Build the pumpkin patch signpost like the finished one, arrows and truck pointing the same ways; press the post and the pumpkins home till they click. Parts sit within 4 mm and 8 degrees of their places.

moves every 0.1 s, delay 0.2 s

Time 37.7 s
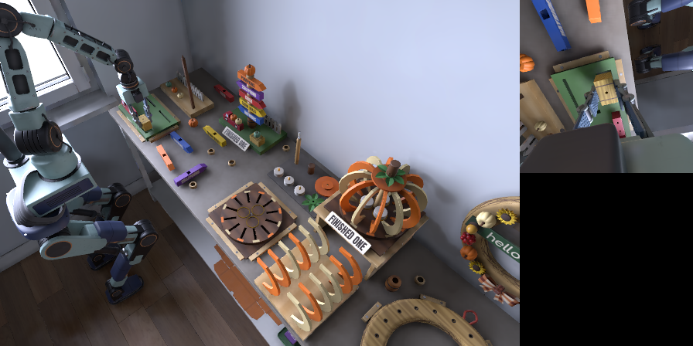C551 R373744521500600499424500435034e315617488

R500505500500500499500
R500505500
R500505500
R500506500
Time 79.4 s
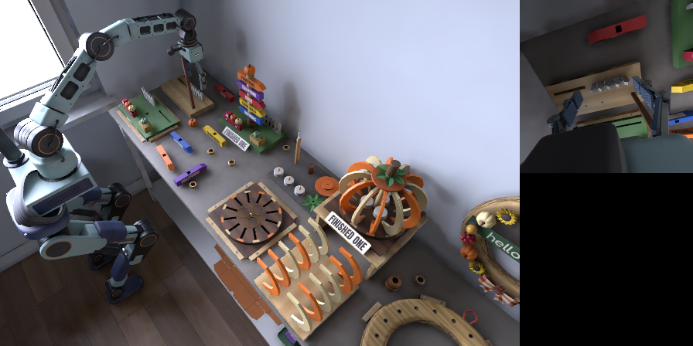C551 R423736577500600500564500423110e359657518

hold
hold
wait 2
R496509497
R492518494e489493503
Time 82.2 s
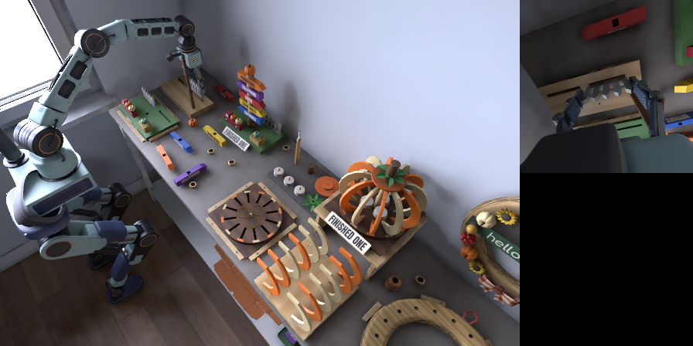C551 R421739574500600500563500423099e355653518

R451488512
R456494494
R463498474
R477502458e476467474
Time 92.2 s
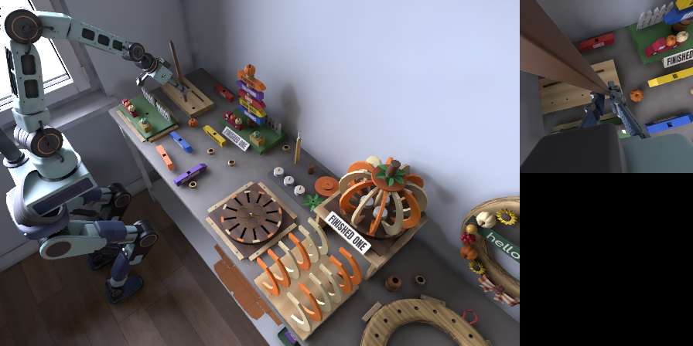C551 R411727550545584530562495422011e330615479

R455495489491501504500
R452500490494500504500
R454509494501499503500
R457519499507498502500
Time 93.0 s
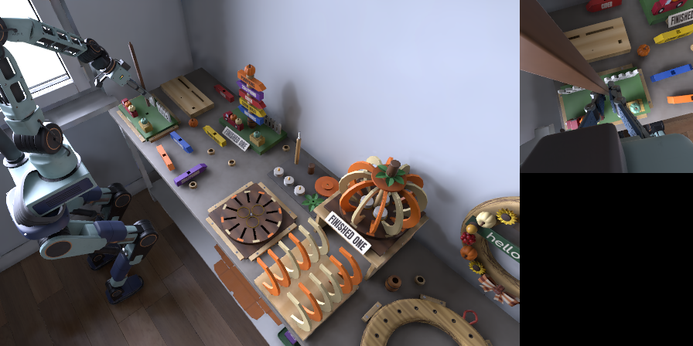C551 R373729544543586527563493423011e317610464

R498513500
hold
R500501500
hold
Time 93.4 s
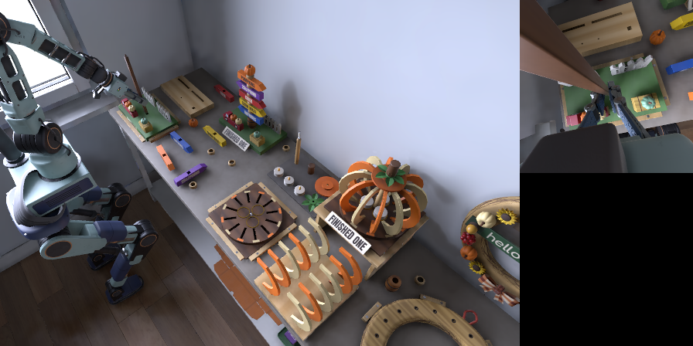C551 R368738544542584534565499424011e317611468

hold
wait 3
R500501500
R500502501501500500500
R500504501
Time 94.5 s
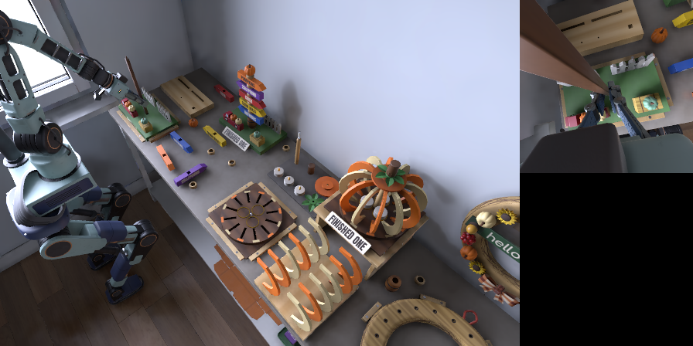C551 R368740544542584534565499424011e317611470

R500506500
R500505500
R500505500
R500506500
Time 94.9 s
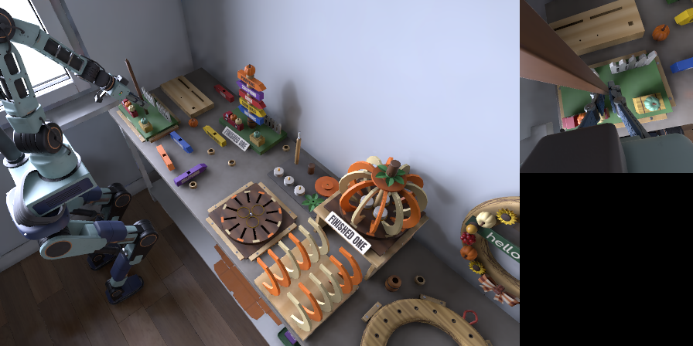C551 R368742544542584534565499424011e317612473

R499506500
R499508500
R500510500
R500500501500500500500
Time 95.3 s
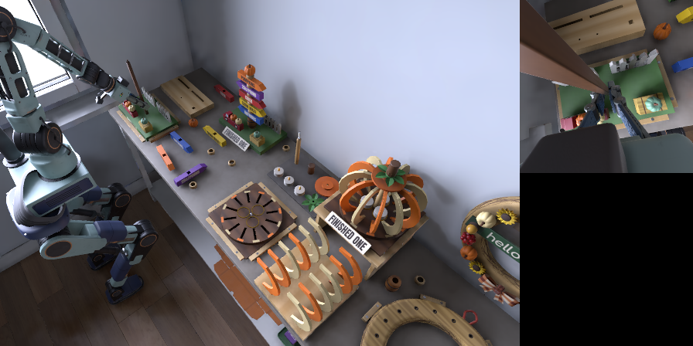C551 R368744544542584535565499424011e317612475

R500500501499500500500
hold
hold
hold
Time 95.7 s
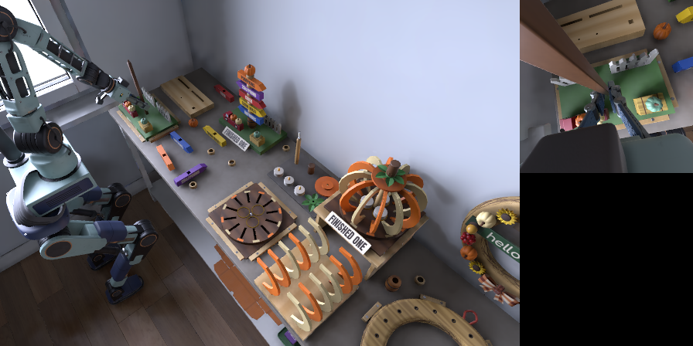C551 R368744544542584535564499424011e317612475

hold
hold
R500500500500500501516
hold
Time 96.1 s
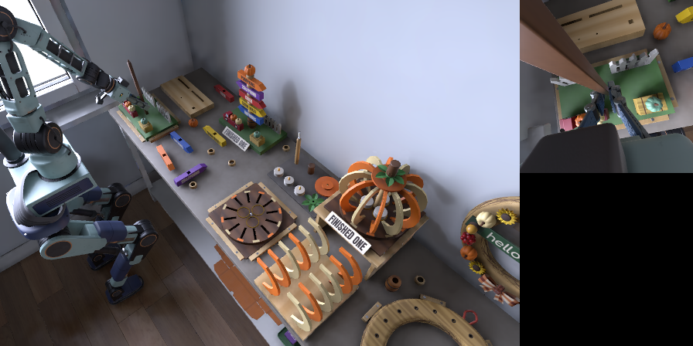C551 R368744544542584534564499424011e317612475

R499500500
hold
hold
hold
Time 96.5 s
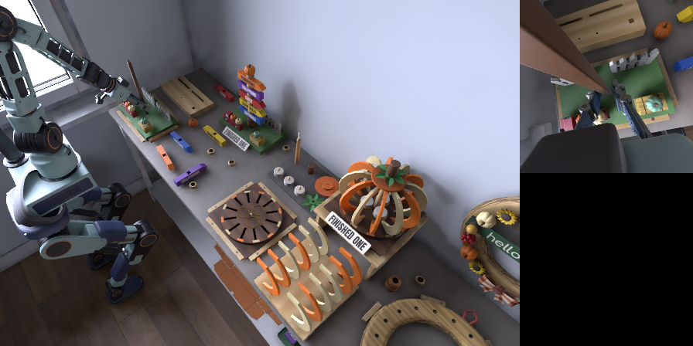C551 R368744545542584534564499424027e317612475

R496491496
R492481492499500500500
R489476489497499500500
R488476489495498501504
R491483490491497502500
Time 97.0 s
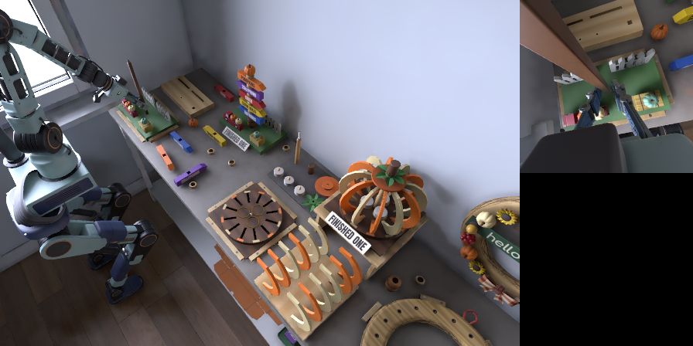C551 R366740543542584534564499423027e316611469

R497494493486495503511
R501503497483494505500
R503506497483493506509
R503505493487493509500
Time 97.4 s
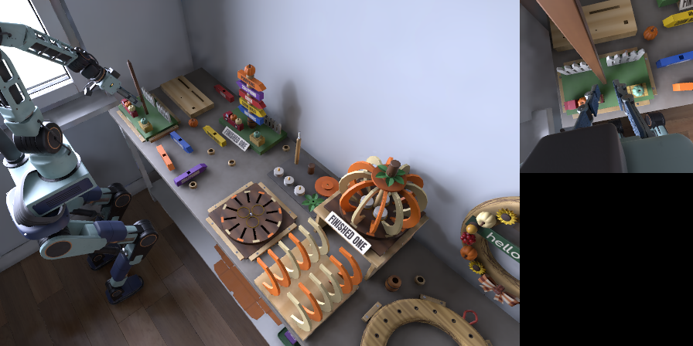C551 R363732539538589525568491427037e316610460

R504503487490493512504
R503500482496493515500
R502497478502495517500
R507493478508495514500
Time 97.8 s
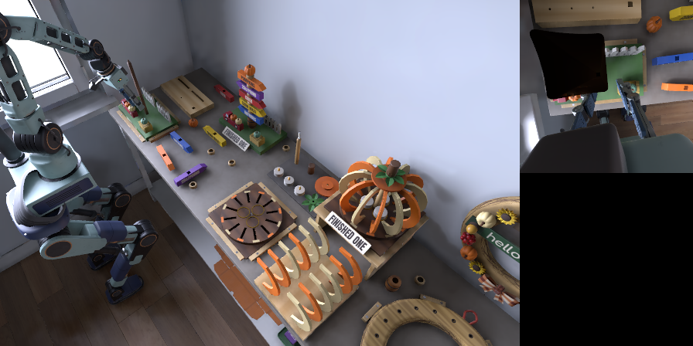C551 R364734535524597508577486437048e317611468

R515491481512493509500
R523490485513491503500
R529491491514491496500
R532491496513491491500
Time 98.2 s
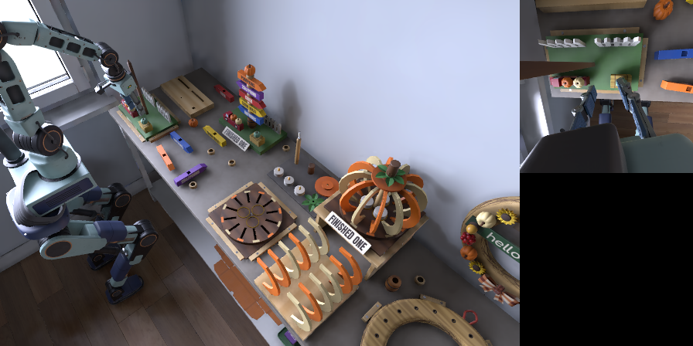C551 R368732526503598519582509444048e319610460

R532492498512492489500
R530492500511493488500
R529493501510493487500
R523494500508495489500
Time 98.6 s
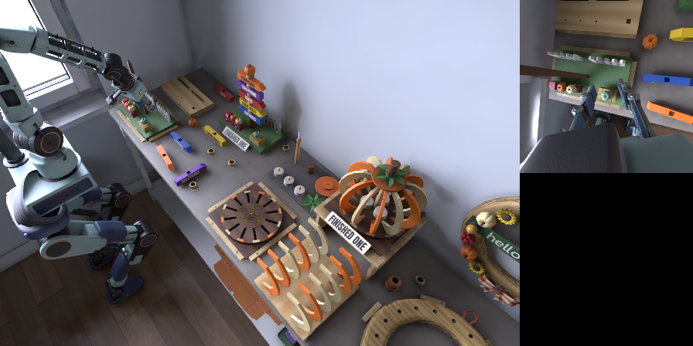C551 R381728523508592539590510457048e319610455

R517496500506497492500
R510497500503498495500
R503499500501499498500
hold
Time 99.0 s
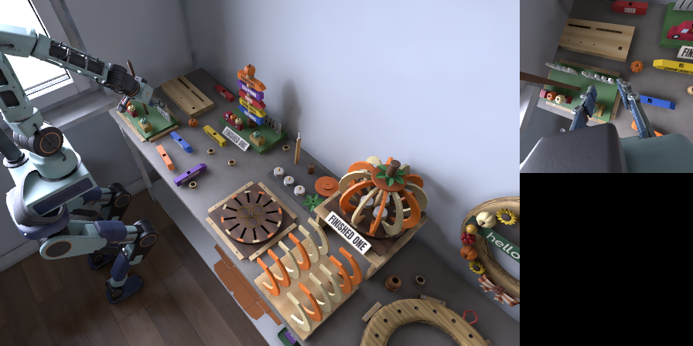C551 R392725523518584551594501465048e319610455

hold
hold
hold
B500498500
B500495500
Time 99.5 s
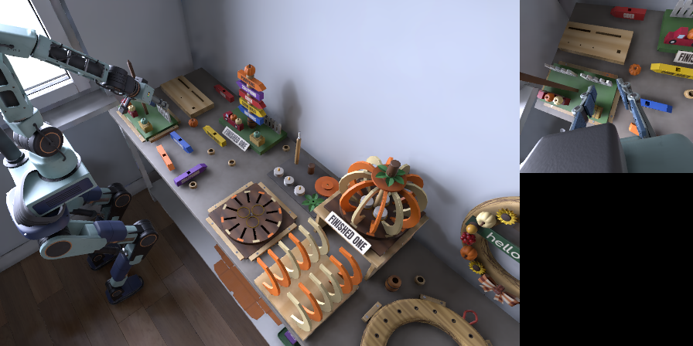C551 R393725523519583552594500466048e319610455

B500493500
B500492500
B500490500
B500487500
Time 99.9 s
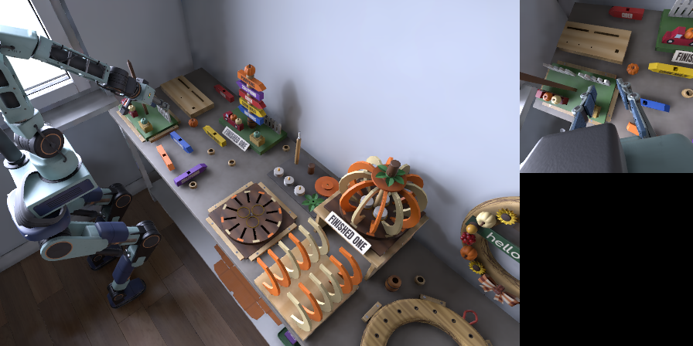C551 R394725522519583552594500466048e321610454

R501500500 B500485500
B500483500
B500482500
B500480499
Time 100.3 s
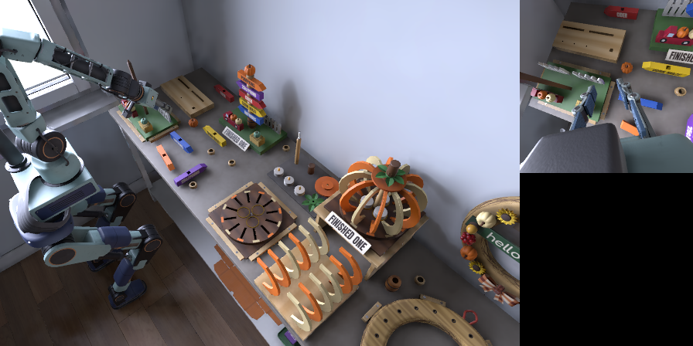C551 R398725517519583552594500466048e324610450

B500478499
B500476500
B500474500
B500473500
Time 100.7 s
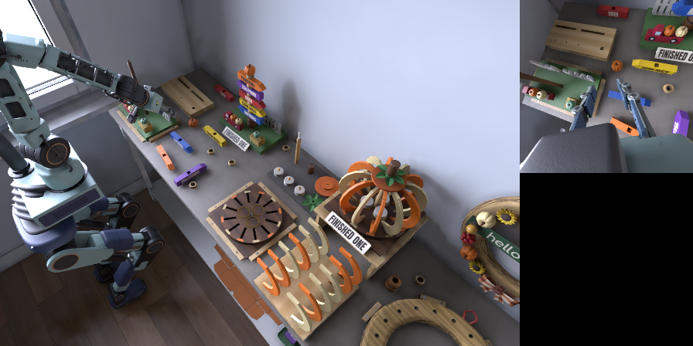C551 R404725510519583552594500466048e330610443

B500472500
B500471500
B500468499
B500467499
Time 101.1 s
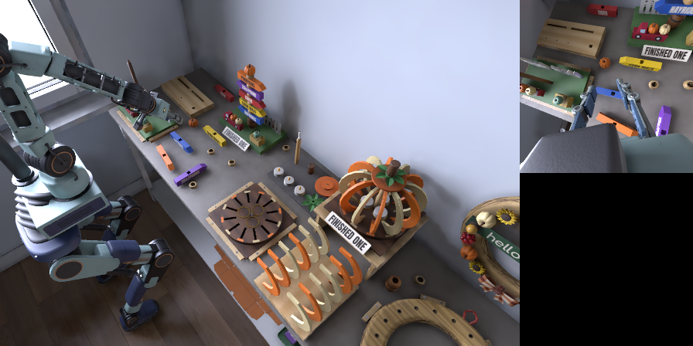C551 R412725501519583552594500466048e337610434

B500466500
B500465500
B500464500
B500464500
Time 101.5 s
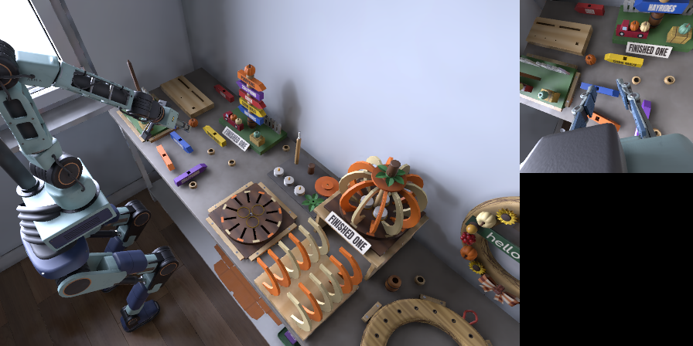C551 R421725489519583552594500465048e347610423

B500463500
B500462499
B500461499
B500461500
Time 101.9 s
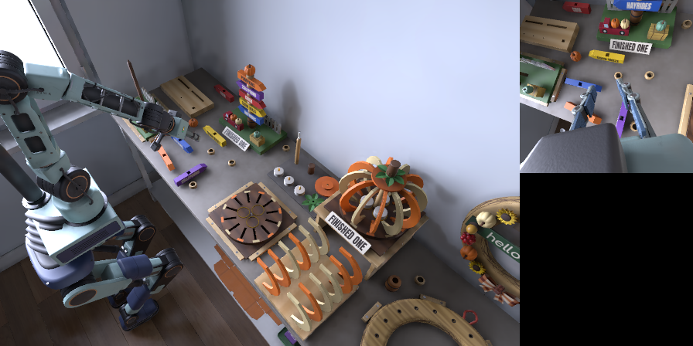C551 R432725477519583552594500465048e357610410

B500461500
B500461499
B500459499
B500460500
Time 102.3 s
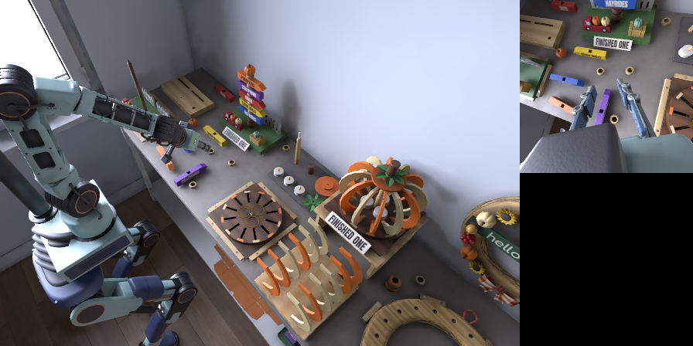C551 R443725463519583552594500465048e368610397

B500461500
B500461500
B500460500
B500460500
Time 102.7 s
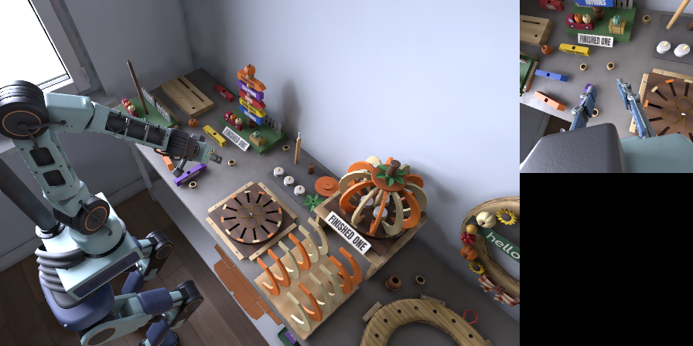C551 R454725450519583552594500465048e379610383

B499462499
B499462499
B500463500
B501464500
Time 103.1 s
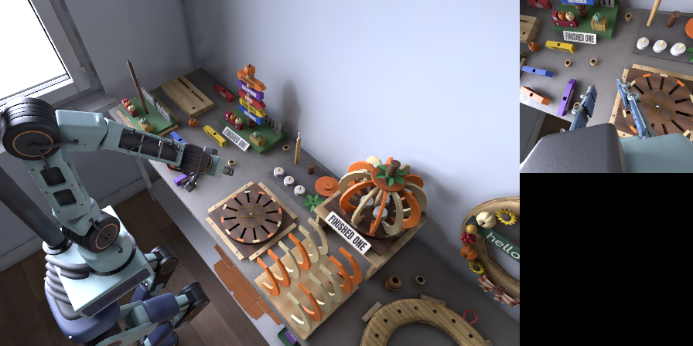C551 R465725436520583552594500465048e390610370

B500465500
B500465499
B500467499
B500469500
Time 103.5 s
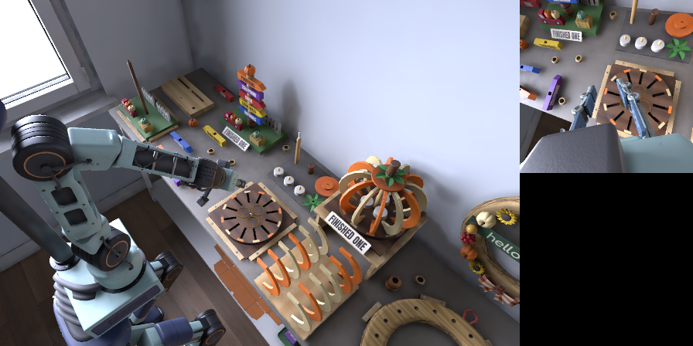C551 R476725424519583552594500465048e401610357

B500470500
B500471500
B500473500
B500473500
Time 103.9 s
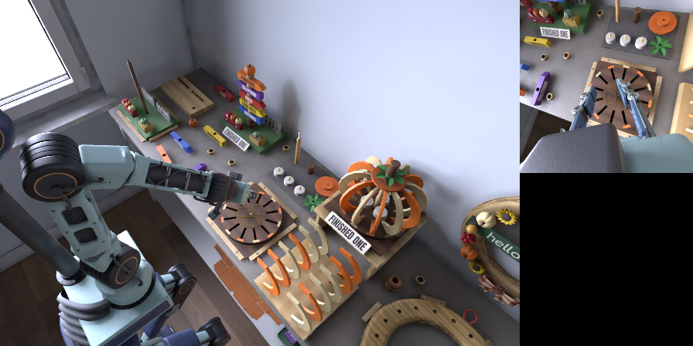C551 R484725413520583552594500465048e410610346

B500475499
B500477499
B500479500
B500481500
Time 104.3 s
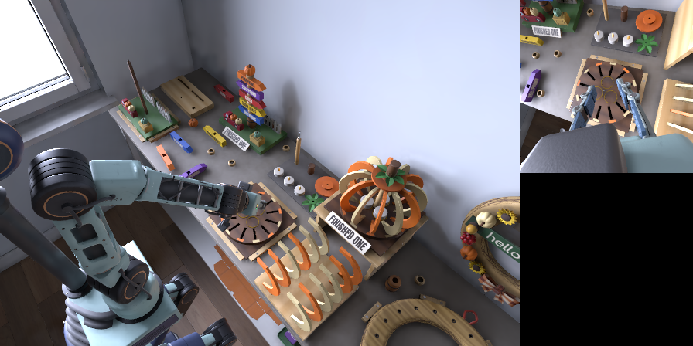C551 R492725404520583552594500465048e417610337

B500483500
B500485500
B500487500
B500489500
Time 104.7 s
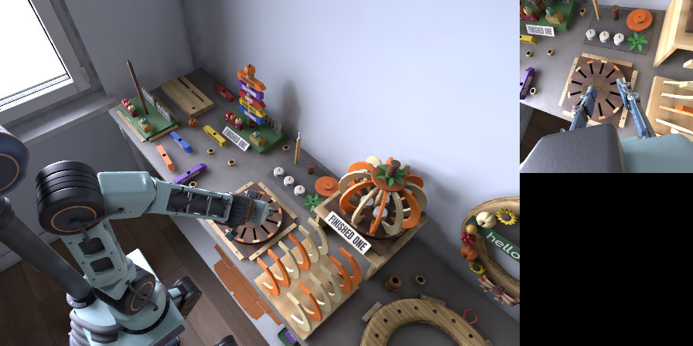C551 R497725398520583552594500465048e423610331

B500490500
B500492500
B500495500
B500497500
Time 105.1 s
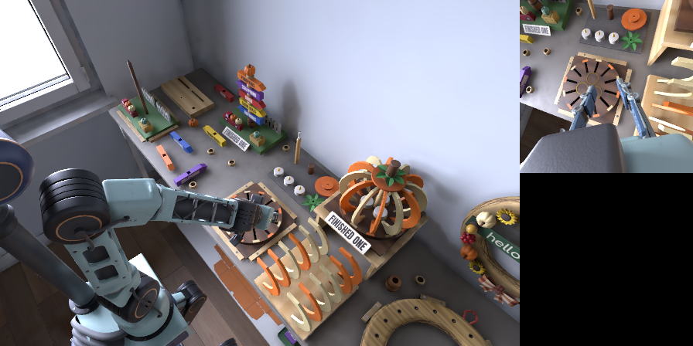C551 R500725394520583552594500465048e426610327

hold
hold
hold
R497494493
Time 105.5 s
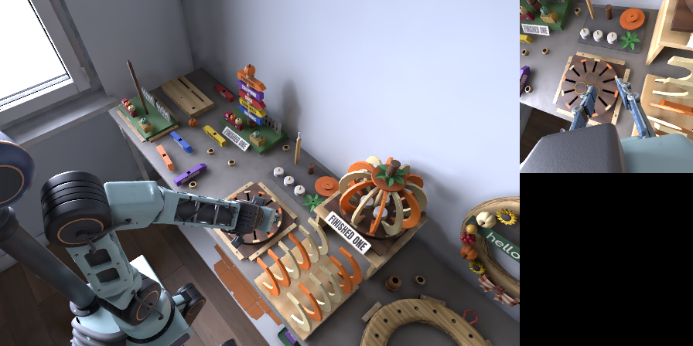C551 R501725393520583552594500465048e427610325

R494486485
R494478474
R498474466
R509475462
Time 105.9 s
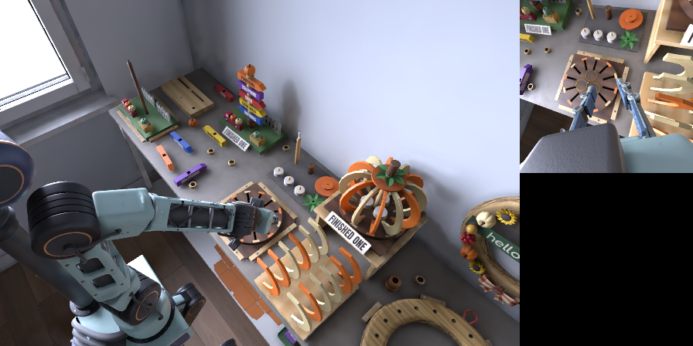C551 R499721389520583552594500465048e424610320

R522479461
R531485464
R537489467
R541493470
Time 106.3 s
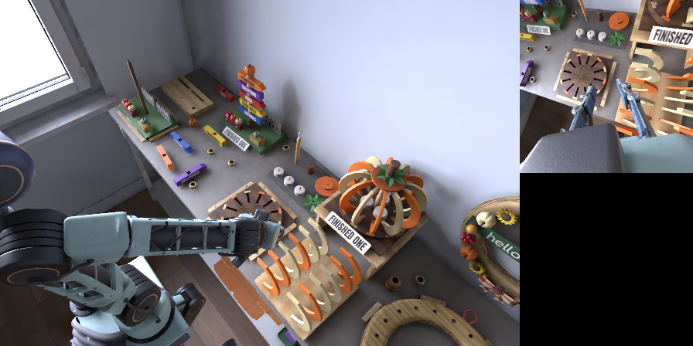C551 R505711372520583552594500465048e417611310

R544496472
R545498473
R545499475500500499500
R547500475
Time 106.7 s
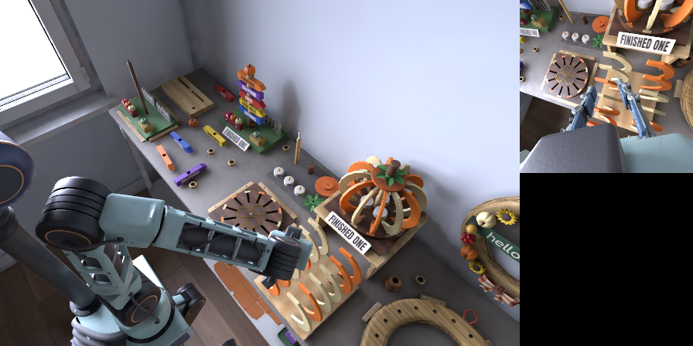C551 R523708359519583552594501465048e428610323

R547500476
R546500476
R546501476
R547502477
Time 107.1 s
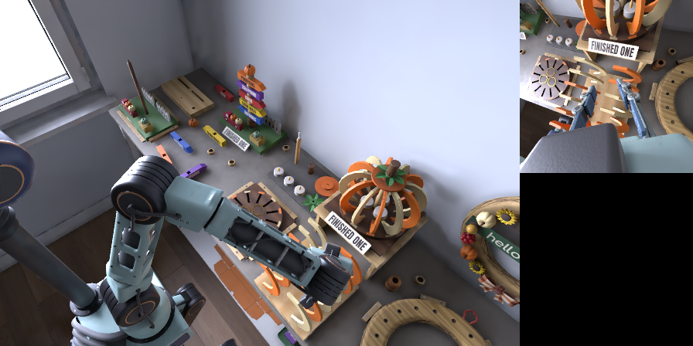C551 R543707348519583552594500466048e450616339

R546504479
R546508481
R548512484
R546517490e540536491
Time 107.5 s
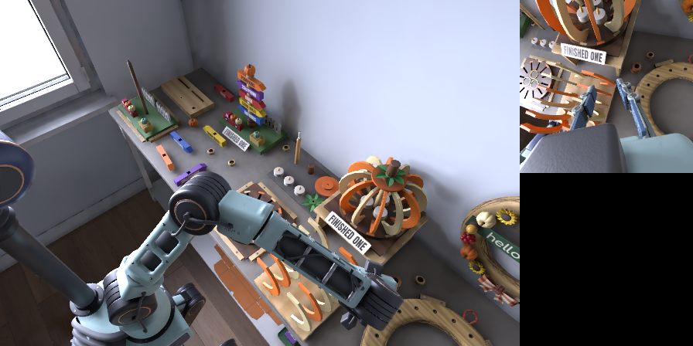C551 R564709338518583552594501466048e471627340

R544523496
R540530504
R535534510
R527535515
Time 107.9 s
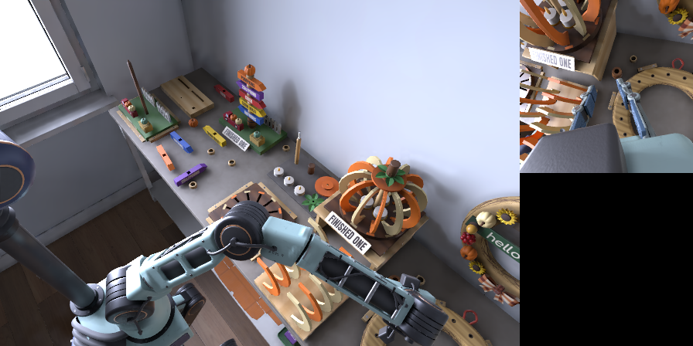C551 R583718335518583552594501466048e490643335

R519534518500500498500
R512527516
R507517512
R503508507
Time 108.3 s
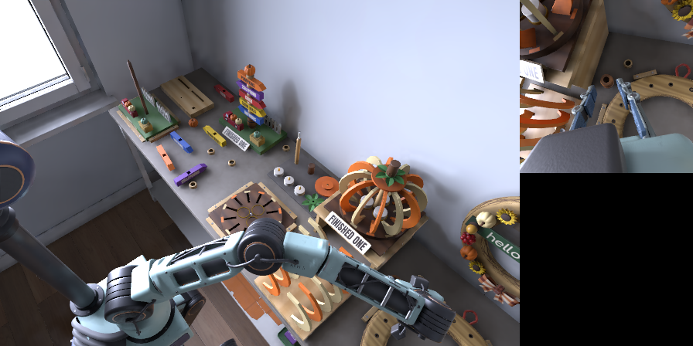C551 R594734341518583553594501467048e499657334

hold
R500499500
hold
hold
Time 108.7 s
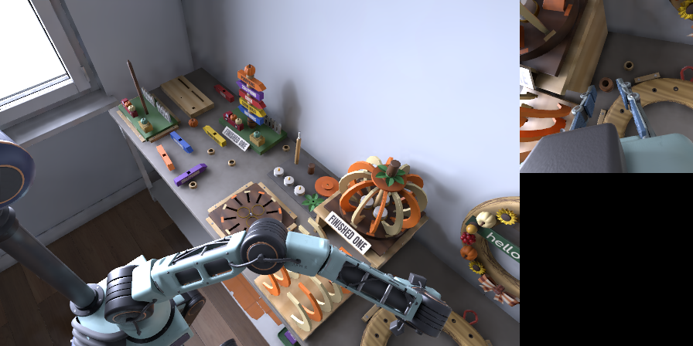C551 R595737344519583553594500466048e500659335

R499508503
R499517507
R501520510e503509509
R503517511
R503516510
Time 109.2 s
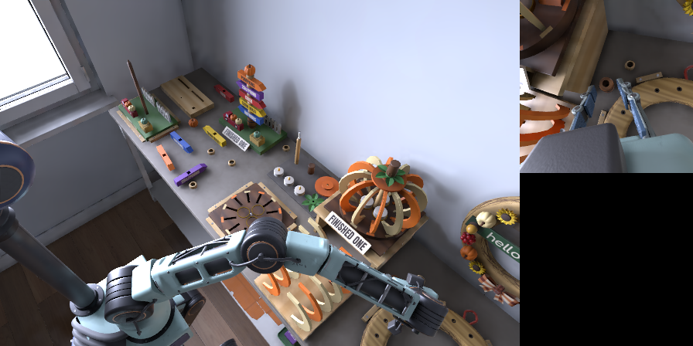C551 R595741345519583553594500466048e500660336

R503513508
R502507505
hold
R500500500
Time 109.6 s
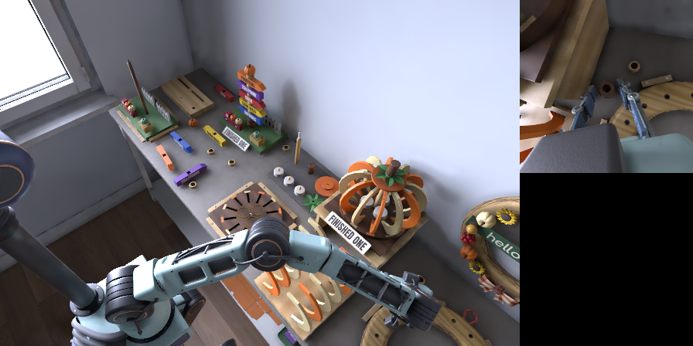C551 R596747349519583553594500466048e502664338

R500500499500500500477
hold
hold
hold
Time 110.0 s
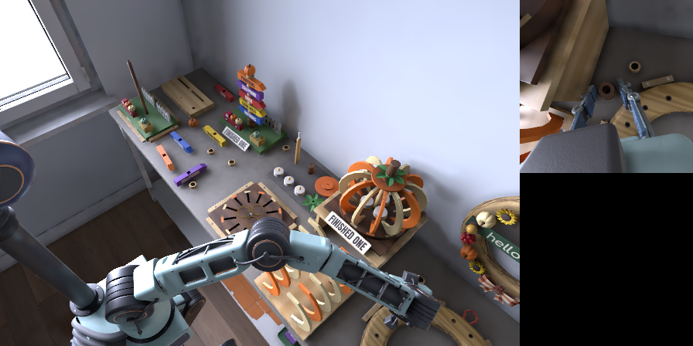C551 R596748350519583553594500466045e502664338

hold
hold
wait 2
Re500503504
Re501507510
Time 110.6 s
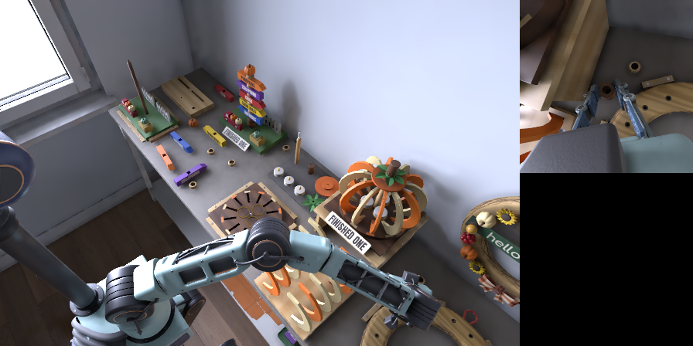C551 R596748350519583553594500466036e502664338

Re502511514
Re502513514
Re502514513
Re502515513
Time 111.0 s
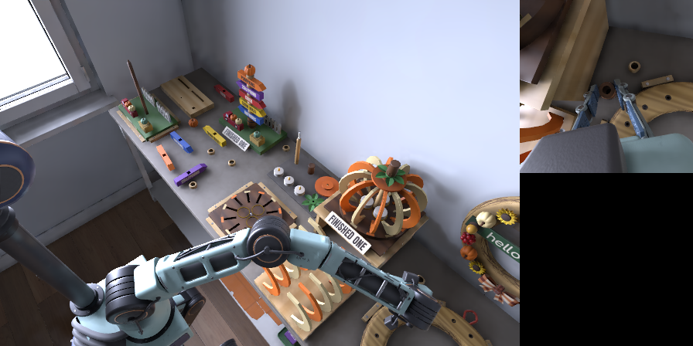C551 R596748350519583552594500466036e502667342

R500496500e501510509
R500486500e499499503
R500473496502500501500e498491494
R499461491503500502500e500488484
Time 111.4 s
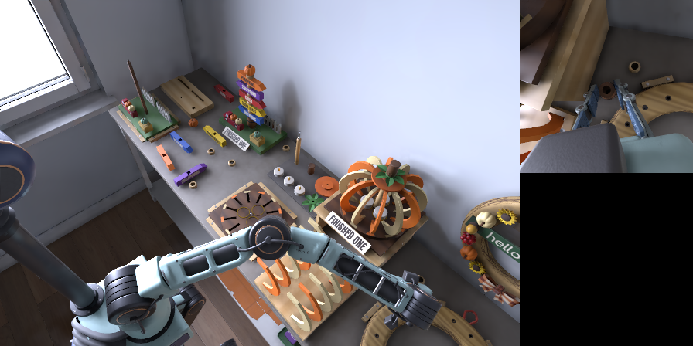C551 R596747350519583552594500466036e503673347

R499454484505499502500e502488474
R499451479507499503500e504492464
R497451477507499504500e504494459
R494451480508498503500e501494460
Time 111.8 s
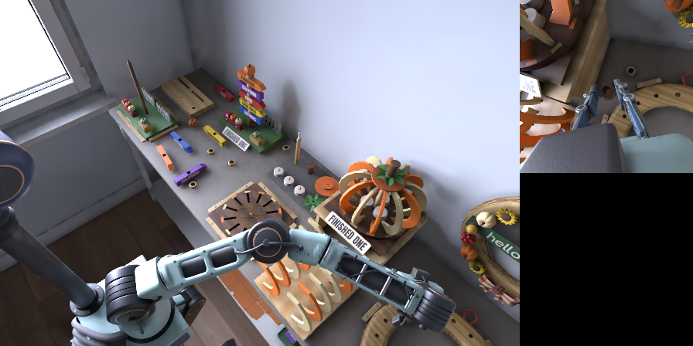C551 R596732346517581556594503467036e503668341

R487452489507498503500e495488473
R477456501506499504500e489477497
R468461514505499503500e482466519
R463468522503499503500
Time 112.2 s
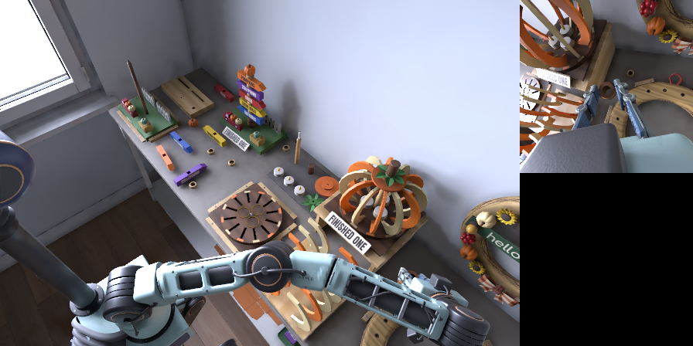C551 R593710338512576564594512469036e503664326

R461474526502498503500
R461478529501498503500
R461482530500499503500e469471532
R460484531500499503500e466474531
